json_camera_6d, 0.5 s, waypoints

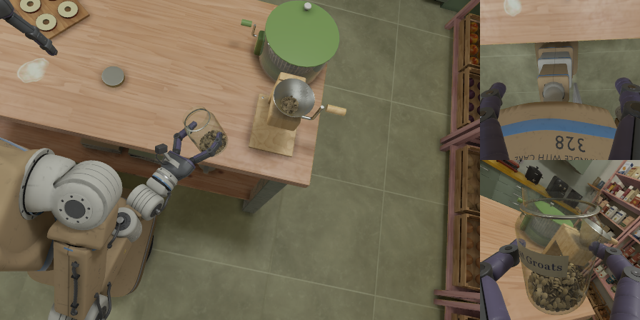R -89 -73 981, 58 -74 34, 76 35 -54, 74, tips 0 -48 146, 0 43 146. L -435 -228 719, -13 28 95, 97 22 7, 126, tips 0 75 146, 0 -74 147. Camera 1175, 13 -28 -95
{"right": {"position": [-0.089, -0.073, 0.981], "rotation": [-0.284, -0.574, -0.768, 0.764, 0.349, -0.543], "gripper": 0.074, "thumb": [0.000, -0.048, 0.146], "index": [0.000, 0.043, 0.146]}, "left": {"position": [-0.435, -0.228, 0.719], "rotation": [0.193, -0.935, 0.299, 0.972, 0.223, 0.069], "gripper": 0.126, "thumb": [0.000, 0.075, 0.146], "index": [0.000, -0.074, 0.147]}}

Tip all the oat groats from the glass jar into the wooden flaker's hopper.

{"right": {"position": [0.029, -0.063, 0.961], "rotation": [-0.332, -0.773, -0.541, 0.523, 0.327, -0.788], "gripper": 0.059, "thumb": [0.000, -0.012, 0.139], "index": [0.000, -0.008, 0.128]}, "left": {"position": [-0.435, -0.229, 0.719], "rotation": [0.193, -0.934, 0.299, 0.972, 0.223, 0.070], "gripper": 0.126, "thumb": [0.000, 0.075, 0.146], "index": [0.000, -0.074, 0.147]}}
